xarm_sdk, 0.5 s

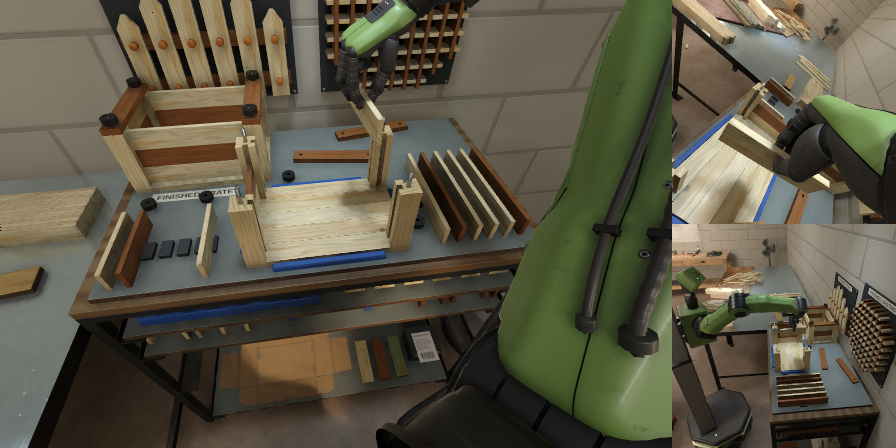R 507 -380 1120, 5 2 -100, 36 93 3, 5, tips 15 36 124, 24 56 126, 6 57 125, -10 42 56. Base. Head -35 47. Camera 115 -47 1363, 56 -39 -73, -58 -82 0
arm.set_servo_cartesian([507.0, -379.9, 1119.6, 178.2, 2.3, 159.0])
arm.set_gripper_position(44)
arm.move_thumb(14.7, 36.5, 124.0)
arm.move_index(23.6, 56.4, 125.7)
arm.move_middle(6.3, 56.5, 125.3)
arm.move_ring(-9.8, 42.3, 55.7)
base.move(0.0, 0.0, 0.0)
head.move(-35.2, 46.9)

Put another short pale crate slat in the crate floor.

arm.set_servo_cartesian([507.3, -378.5, 1119.6, 178.3, 2.3, 159.0])
arm.set_gripper_position(0)
arm.move_thumb(15.3, 47.4, 120.8)
arm.move_index(22.1, 49.7, 123.4)
arm.move_middle(5.9, 50.8, 122.8)
arm.move_ring(-10.8, 43.3, 55.7)
base.move(0.0, 0.0, -5.3)
